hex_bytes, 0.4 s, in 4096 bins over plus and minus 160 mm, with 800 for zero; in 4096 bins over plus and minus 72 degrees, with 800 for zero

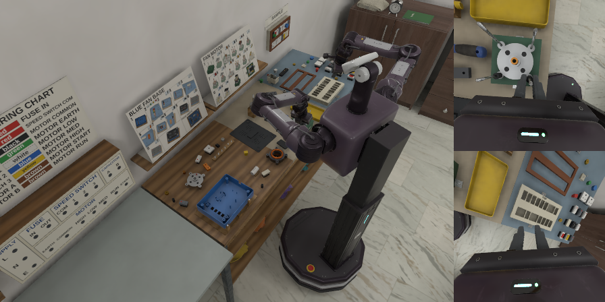R 562 1203 1615, -5 94 33, 15 -32 93, 22. L 357 1349 1353, 22 94 28, 79 0 -62, 12. Base. Camera 1440, -5 76 65, 100 6 0

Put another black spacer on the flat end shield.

800800800800800800CC37D68038907FF7FC800FFF800800800
